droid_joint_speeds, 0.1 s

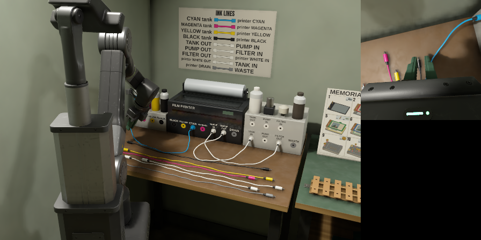R joints 7 35 84 35 53 -84, 588 -15 84, 26 42 -87, 85 -53 0, 15. Torso joints 365. Camera -968 -224 737, 93 -1 -37, -1 -100 0

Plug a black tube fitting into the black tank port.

[0.05, 0.17, 0.03, 0.08, 0.04, -0.51, 0.86, 0.001]
